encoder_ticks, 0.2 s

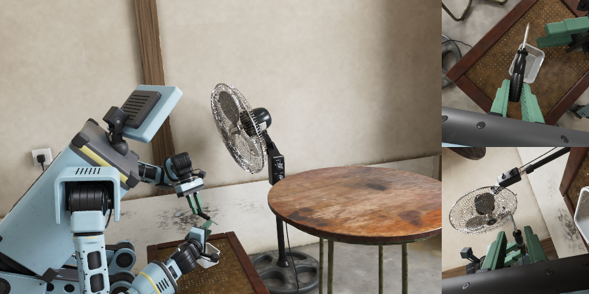R joints 40 20 -19 120 -91 30 -147, 526 -53 535, 56 82 9, -9 18 -98, 30. L joints 102 28 -55 126 -118 102 22, 505 58 567, 20 -30 -94, -85 -53 -1, 19. Torso joints 54. Camera 333 -1392 1176, 19 95 -24, 97 -21 -8
2503,2273,1828,3417,1014,2388,376,30,3205,2361,1425,3483,710,3204,2300,19,54

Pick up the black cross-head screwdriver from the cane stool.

2503,2274,1827,3419,1010,2387,380,30,3206,2360,1426,3481,711,3205,2299,0,54
